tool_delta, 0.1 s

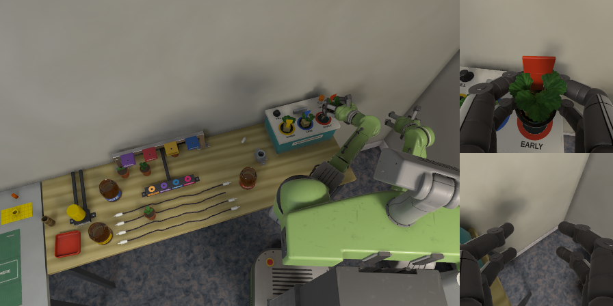R 743 1164 789, 20 64 74, 96 2 -28, 54, tips 19 -35 147, 18 35 147, -18 35 147, -18 -35 147. L 471 1196 898, -36 47 81, 91 0 40, 7, tips 18 13 144, 18 -10 143, -18 -21 146, -18 22 146. Base. Camera 1446, 2 88 47, 100 -2 0

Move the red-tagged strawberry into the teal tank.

R500500500500500500501t500500500i500500500m500500500r500499500 L478499514500500500498t500500500i500501500m500512496r500487496 B500500500
